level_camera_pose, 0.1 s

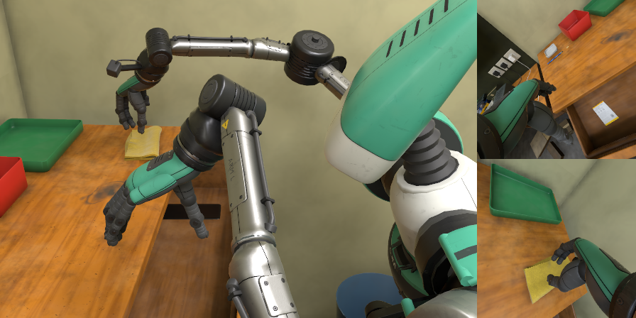R -245 447 1039, 3 100 -3, -73 4 69, 30, tips 15 24 125, 24 69 125, 6 69 125, -10 40 66, -22 40 59. L -111 398 555, 0 100 0, 100 0 -6, 96, tips 15 12 123, 21 -106 124, 4 -106 125, -13 -107 122, -28 -104 102. Camera 684, 0 46 89, 100 0 0
R439612510503600497427504569030t500500500i500500500m500500500r500500500l500500500 L472599389500600500600500494096t500500500i500500500m500500500r500500500l500500500

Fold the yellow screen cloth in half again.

R440611509503600498439504579030m500501500r500500499
